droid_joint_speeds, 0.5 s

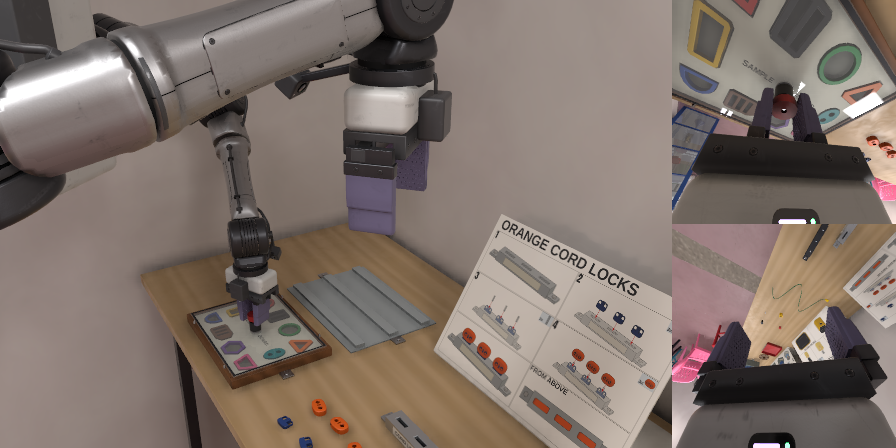R joints 99 23 -82 77 -85 102 -125, 599 -109 558, 0 0 -100, 0 100 0, 94. L joints -19 69 -45 118 30 -53 -48, 165 385 58, 0 0 -100, 98 -22 0, 27. Torso joints 522. Base. Camera 757 -636 778, -34 85 -41, 93 36 -2

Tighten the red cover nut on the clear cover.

[0.00, 0.00, 0.00, 0.00, 0.00, 0.00, 0.00, 0.00, 0.41, 0.09, -0.50, 0.00, -0.03, 0.07, -1.94, 0.81, 0.000, 0.000, 0.000, 0.000]
